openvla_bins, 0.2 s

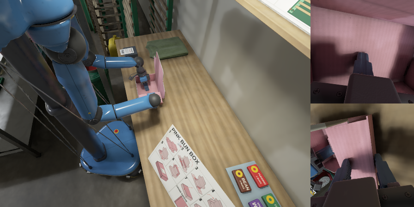R -30 -17 1117, -11 0 99, 16 99 2, 51. L -62 -110 1264, 24 77 60, 14 58 -80, 0. Base. Camera 970, -1 -59 -81

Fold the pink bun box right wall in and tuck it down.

125 118 136 112 131 126 136 128 128 128 128 128 128 1 128 128 128
